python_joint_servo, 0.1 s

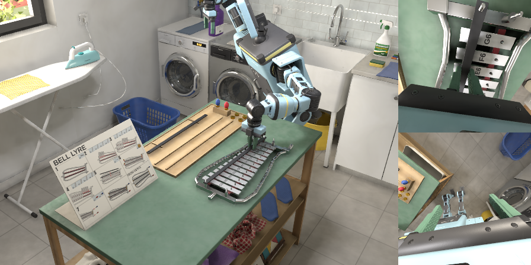R joints 14 140 55 102 -36 102 -131, 361 -238 385, 0 0 -100, 0 -100 0, 110. L joints 102 86 -70 87 -91 93 -147, 429 608 52, 0 0 -100, -53 85 0, 17. Torso joints 379. Base. Camera 1207 2139 1145, -27 -81 -51, -95 31 0
right.servo_j([0.250, 2.436, 0.953, 1.774, -0.622, 1.782, -2.286])
right.gripper.move(0.110)
left.servo_j([1.780, 1.501, -1.219, 1.515, -1.592, 1.620, -2.570])
left.gripper.move(0.017)
torso.move(0.379)
base.move(0.000, 0.000, 0.000)

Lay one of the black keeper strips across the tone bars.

left.gripper.move(0.029)
